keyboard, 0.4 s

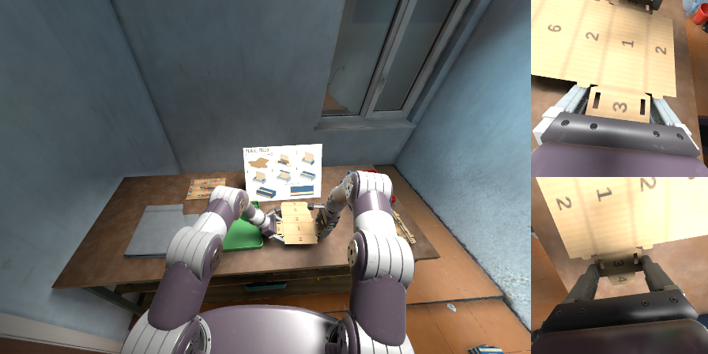R 259 787 483, -13 99 0, -3 0 100, 77. L 82 821 478, 69 72 2, 2 0 -100, 94. Base. Camera 843, 0 69 72, 100 0 0

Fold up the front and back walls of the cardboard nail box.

R> f29 j2 x2 L> d1
